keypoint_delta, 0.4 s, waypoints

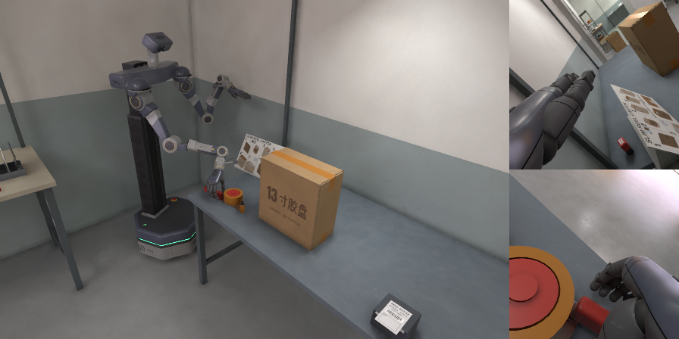R -178 961 1529, 15 98 -10, -49 -2 -87, 63, tips 15 7 125, 21 86 126, 4 86 125, -13 86 121, -27 88 109. L -94 614 2111, 29 90 -31, -62 43 66, 29, tips 55 -104 74, 27 -143 97, 4 -153 102, -18 -145 97, -40 -123 85. Base. Camera 996, 1 46 89, 100 -2 0

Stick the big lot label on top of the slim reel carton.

R486400515t500500500i500500500m500500500r500500500 L500500500497502503503498497i500500500m500500500r500500500l500500500 B500500500
